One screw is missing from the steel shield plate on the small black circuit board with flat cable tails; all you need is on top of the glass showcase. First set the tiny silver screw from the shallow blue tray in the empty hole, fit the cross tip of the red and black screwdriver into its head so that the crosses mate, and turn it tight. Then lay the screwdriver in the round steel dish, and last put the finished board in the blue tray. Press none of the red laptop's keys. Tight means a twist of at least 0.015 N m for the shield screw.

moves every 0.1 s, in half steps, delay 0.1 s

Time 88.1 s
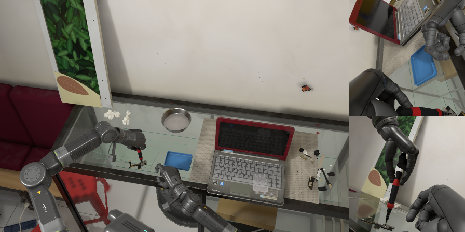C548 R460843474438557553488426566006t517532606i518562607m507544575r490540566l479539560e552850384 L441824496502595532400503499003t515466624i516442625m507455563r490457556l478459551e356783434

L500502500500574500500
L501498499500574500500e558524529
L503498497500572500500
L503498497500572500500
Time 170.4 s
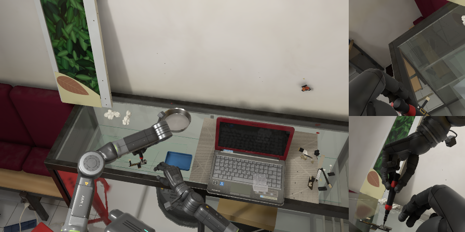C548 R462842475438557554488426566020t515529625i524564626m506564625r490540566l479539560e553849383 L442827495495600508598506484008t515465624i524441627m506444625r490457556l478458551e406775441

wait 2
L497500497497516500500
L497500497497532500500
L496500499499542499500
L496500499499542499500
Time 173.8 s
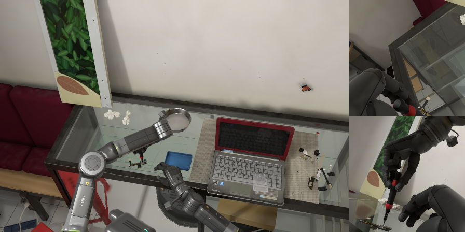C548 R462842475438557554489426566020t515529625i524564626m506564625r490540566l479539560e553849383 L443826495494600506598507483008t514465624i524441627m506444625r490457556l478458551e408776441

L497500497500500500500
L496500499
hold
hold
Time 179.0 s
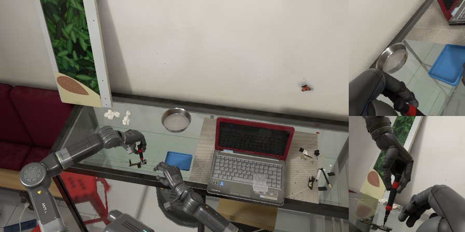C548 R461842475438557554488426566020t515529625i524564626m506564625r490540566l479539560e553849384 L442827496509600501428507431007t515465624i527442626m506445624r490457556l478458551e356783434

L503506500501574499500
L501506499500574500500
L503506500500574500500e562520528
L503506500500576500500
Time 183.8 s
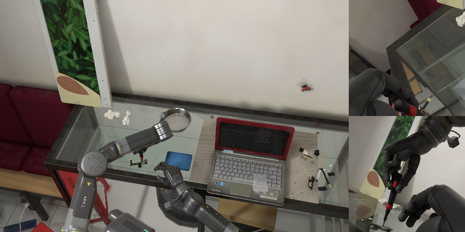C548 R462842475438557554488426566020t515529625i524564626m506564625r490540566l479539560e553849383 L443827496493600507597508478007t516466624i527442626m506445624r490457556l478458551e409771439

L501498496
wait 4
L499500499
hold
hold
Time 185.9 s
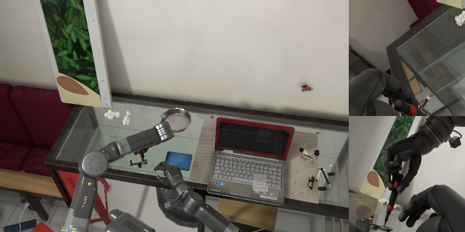C548 R462842475438557554488426566020t515529625i524564626m506564625r490540566l479539560e553849383 L444827495493600507597508478007t516466624i527442626m506446624r490457556l478458551e410771439

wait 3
L499496499
Le506496497
hold
hold
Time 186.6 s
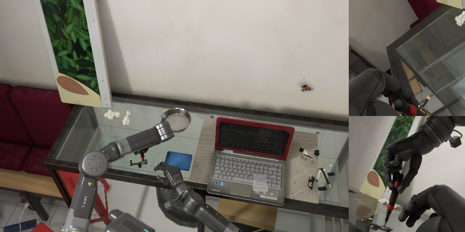C548 R462842475438557554488426566020t515529625i524564626m506564625r490540566l479539560e553849383 L444827495493600507597508478007t516466624i527442626m506446624r490457556l478458551e410771439

hold
L497498497
L496500496
hold
hold
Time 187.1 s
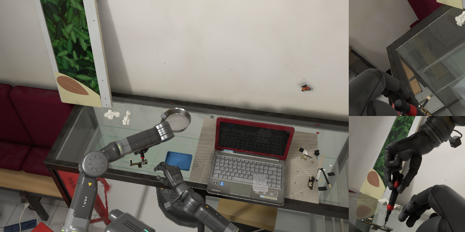C548 R462842475438557554488426566020t515529625i524564626m506564625r490540566l479539560e553849383 L444827495493600507597508478007t516466624i527442626m506446624r490457556l478458551e410770439

hold
L499496499
hold
L499496499
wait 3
L500500497
L500502497
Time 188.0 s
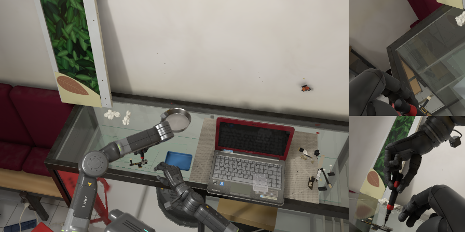C548 R462842475438557554488426566020t515529625i524564626m506564625r490540566l479539560e553849383 L444827495493600507597508478007t516466624i527442626m506446624r490457556l478458551e410770439

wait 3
L497498497
hold
L497500497
hold
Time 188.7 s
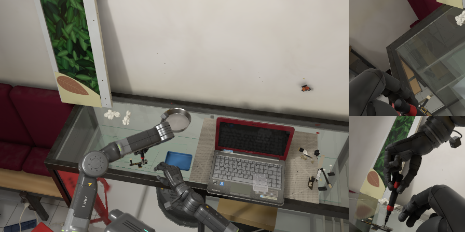C548 R462842475438557554488426566020t515529625i524564626m506564625r490540566l479539560e553849383 L444827495493600507597508478007t516466624i527442626m506446624r490457556l478458551e410770439

hold
L497498497
L497496497
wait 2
L499496499
L499494499
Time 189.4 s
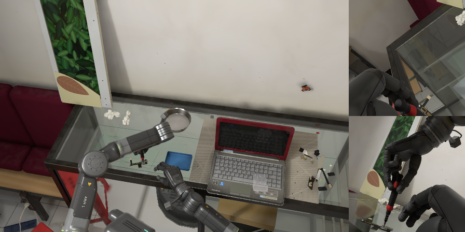C548 R462842475438557554488426566020t515529625i524564626m506564625r490540566l479539560e553849383 L444827495493600507597508478007t516466624i527442626m506446624r490457556l478458551e410770439

hold
L497496497
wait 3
L500498497
L500500497
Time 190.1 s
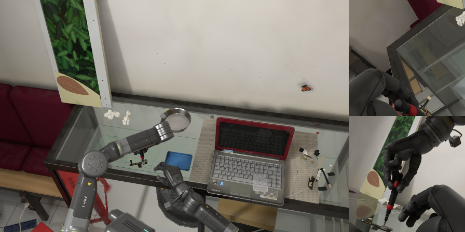C548 R462842475438557554488426566020t515529625i524564626m506564625r490540566l479539560e553849383 L444826495493600507597508478007t516466624i527442626m506446624r490457556l478458551e410770439

hold
hold
hold
L499500499t507479492m500501499
hold
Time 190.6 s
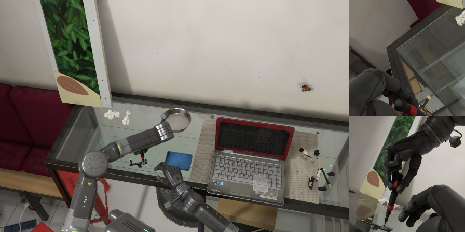C548 R462842475438557554488426566020t515529625i524564626m506564625r490540566l479539560e553849383 L444827495493600507597508478007t516466624i527442626m506446624r490457556l478458551e410770439

L497500497
hold
hold
L499498499
hold
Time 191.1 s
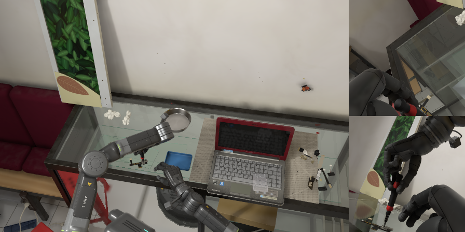C548 R462842475438557554488426566020t515529625i524564626m506564625r490540566l479539560e553849383 L444827495493600507597508478007t516465624i527442626m506445624r490457556l478458551e410771439

L500500497
L500504497
hold
L497504497
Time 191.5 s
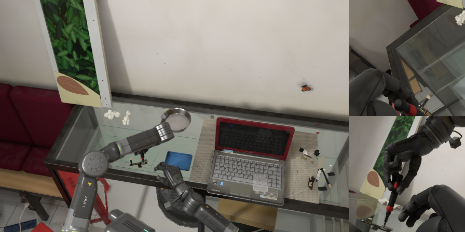C548 R462842475438557554488426566020t515529625i524564626m506564625r490540566l479539560e553849383 L444827495493600507597508478007t516465624i527442626m506445624r490457556l478458551e410771439

L497504497500508500500
L496504499500524500500
L494504497500544500500
L493504496499558499500e440472496
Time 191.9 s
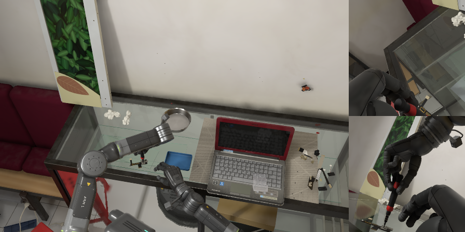C548 R462842475438557554488426566020t515529625i524564626m506564625r490540566l479539560e553849383 L444827495493599508596508475007t516465624i527442626m506445624r490457556l478458551e408770439

L493504496499568499500e432470494
L493504496499570501500
L491504497499572501500
L491504497500572500500
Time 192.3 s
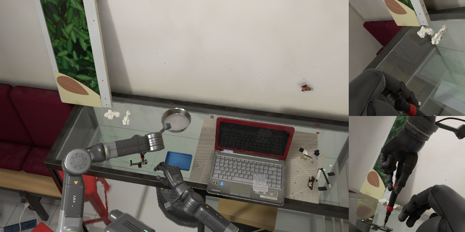C548 R462842474438557554488426566020t515529625i524564626m506564625r490540566l479539560e553849383 L443827495497600509578508438007t516465624i527442626m506445624r490457556l478458551e395764437

L491504497500572500500e418498488
L494504497500570500500e422504487
L493504499499572499500
L493502499499572499500
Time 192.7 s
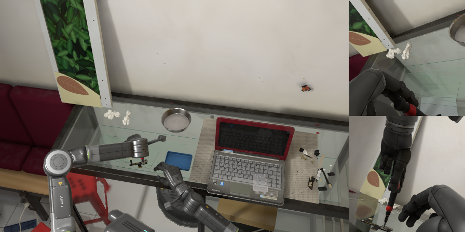C548 R462842475438557554488426566020t515529625i524564626m506564625r490540566l479539560e553849384 L442828495502600510534509406007t516465624i527442626m506445624r490457556l478458551e379763435

L493504502500572500500e427522487
L494504500500570500500
L494502500500570500500
L494504500500570500500
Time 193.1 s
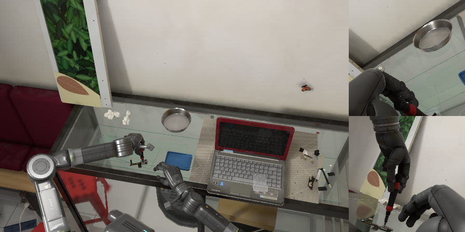C548 R462842475438557554488426566020t515529625i524564626m506564625r490540566l479539560e553849384 L442827495506600507485508401007t516465624i527442626m506445624r490457556l478458551e365768433

L496504502500572500500
L497502503500572500500
L497502503500572500500e483548509
L497504503500572500500
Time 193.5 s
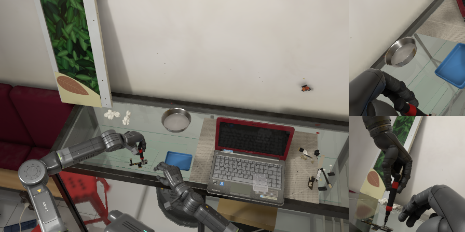C548 R462842475438557554488426566020t515529625i524564626m506564625r490540566l479539560e553849384 L442827495508600504445508417007t516465624i527442626m506445624r490457556l478458551e356776432

L497504503501570499500
L499504501501570499500
L501504501500572500500e540538527
L501502501499572501500
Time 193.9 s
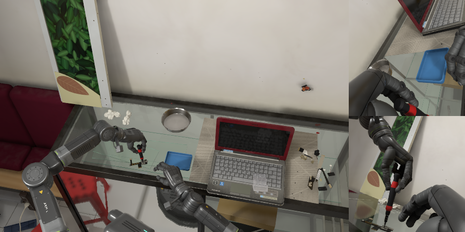C548 R462842475438557554488426566020t515529625i524564626m506564625r490540566l479539560e553849384 L441827496510600499410508458007t517465624i527442626m506445624r490457556l478458551e357786436

L501502501499572501500
L503504500500572500500
L503504500500564500500
L503502500500552500500
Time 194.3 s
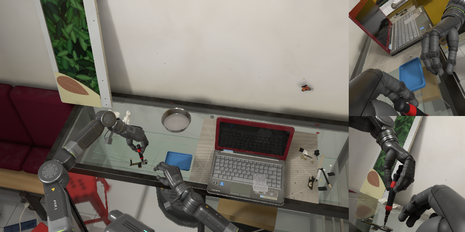C548 R462842475438557554488426566020t515529625i524564626m506564625r490540566l479539560e554849384 L442827497508600494401508506007t517465624i527442626m506445624r490457556l478458551e371791442

L501502499500534500500
hold
L498504496500506503500
hold
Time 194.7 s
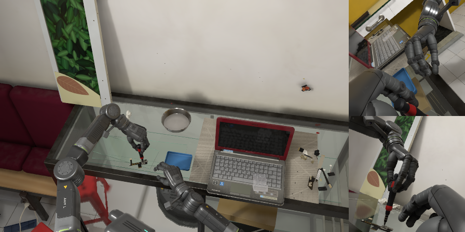C548 R462842475438557554488426566020t515529625i524564626m506564625r490540566l479539560e554849384 L442827497507599492405509531007t517465624i527442626m506445624r490457556l478458551e382792445

hold
L499494499
L499488499
L500486497
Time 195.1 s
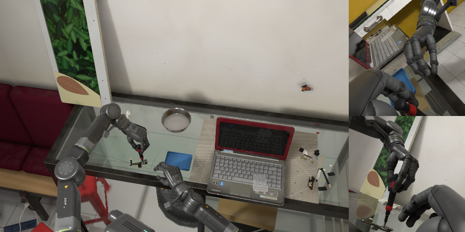C548 R462842475438557554488426566020t515529625i524564626m506564625r490540566l479539560e554849384 L442827497506600492406508532007t516465624i527442626m506445624r490457556l478458551e383792445

L500492497500496500500e496490499
L498496496500478500500e462490491
L497496494500456500500
L494500492501434501500
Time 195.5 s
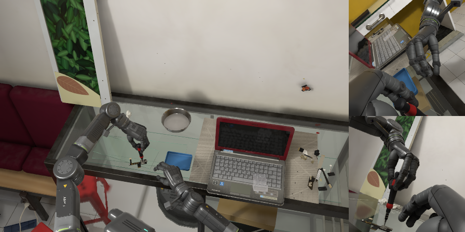C548 R462841475438557554488425566020t515529625i524564626m506564625r490540566l479539560e553848383 L442826498506600493404508527007t516465624i527442626m506445624r490457556l478458551e380790444

L496494493503418500500
L497496492501410499500e415466462
L500496492501410499500t505480493
L503496491500414500500e464438466
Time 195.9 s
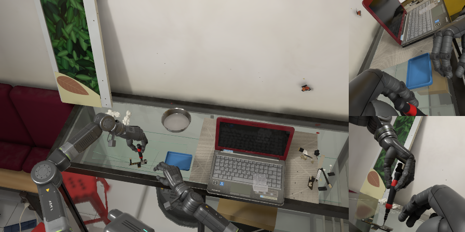C548 R461842475438557554488426566020t515529625i524564626m506564625r490540566l479539560e553849384 L441826497508600497404507474007t516465624i527442626m506445624r490457556l478458551e361786438

L504496493500420500500e488430472
L504496496500422500500e506430479
L503498494500424500500
L503496494500422500500
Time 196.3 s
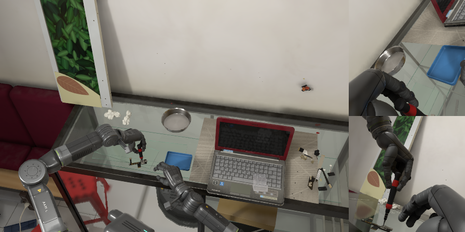C548 R462842475438557554488426566020t515529625i524564626m506564625r490540566l479539560e553849384 L441826496508600502434507426007t516465624i527442626m506445624r490457556l478458551e357773432

L503496494500416500500
L504496496500410500500
L506496497500410500500
L506498497500408500500
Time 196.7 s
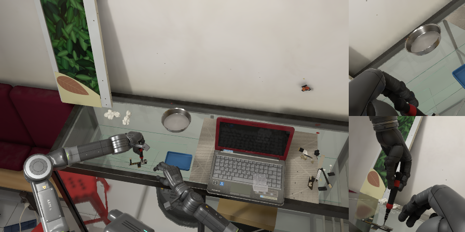C548 R461842475438557554488426566020t515529625i524564626m506564625r490540566l479539560e553849384 L442826495506600506485507401007t516465624i527442626m506445624r490457556l478458551e366763431

L504498496500408500500t507479492i493519492e601478512
L504500496499406501500
L504498496497406500500i494518493
L504498496497408500500
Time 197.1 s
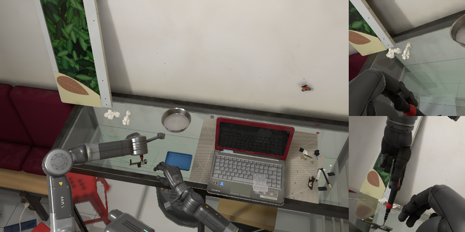C548 R462842475438557554488426566020t515529625i524564626m506564625r490540566l479539560e553849384 L442826496502600509547507412007t516465624i525441627m506446624r490457556l478458551e385759434

L504500496497408500500e590542521
L504500496499414499500t504480492m501500500
L501502496499430499500
L500500497500450500500
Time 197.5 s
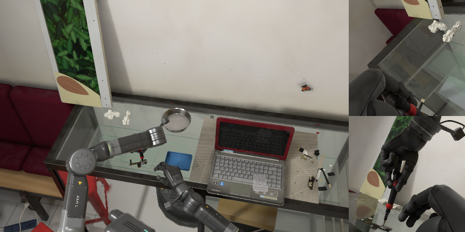C548 R462842475438557554488426566020t515529625i524564626m506564625r490540566l479539560e553849384 L443826495497600507590506457007t517465624i525440627m506446624r490457556l478458551e402765437

L498500496499474501500
L498500496
hold
Lt503481493
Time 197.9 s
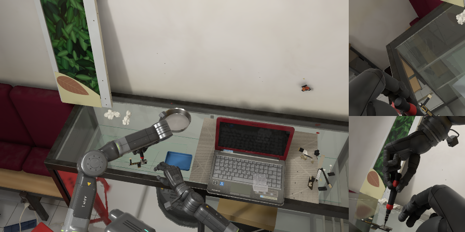C548 R462842475438557554488426566020t515529625i524564626m506564625r490540566l479539560e553849383 L443827495495600506598506479007t517465624i525440627m506445624r490457556l478458551e409769438

hold
hold
L497498500
L493498502
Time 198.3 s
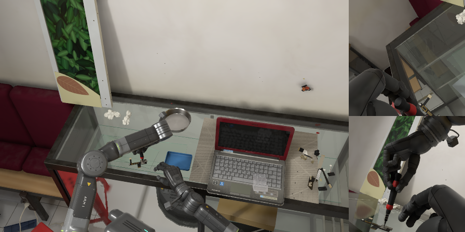C548 R462842475438557554488426566020t515529625i524564626m506564625r490540566l479539560e553849383 L443827495495600506598506479007t517465624i525440627m506445624r490457556l478458551e409769438

hold
hold
L499498499t502481493
hold
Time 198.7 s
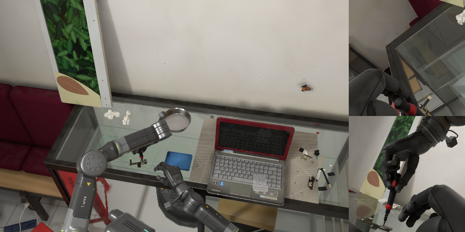C548 R462842475438557554488426566020t515529625i524564626m506564625r490540566l479539560e553849383 L442827496495600506598506479007t517465624i525440627m506445624r490457556l478458551e409769438

hold
L499500499t502484494i496517493
L497502497t501487496i496515495m500499501
Li496515494
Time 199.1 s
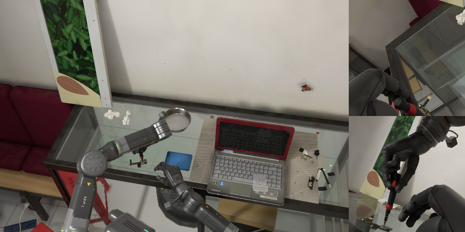C548 R462842475438557554488426566020t515529625i524564626m506564625r490540566l479539560e553849383 L442827496495600506598506479007t517465624i525440627m506445624r490457556l478458551e409769438

Li495516494
Lt503486495i496517493m500501500
Lt503485495
hold
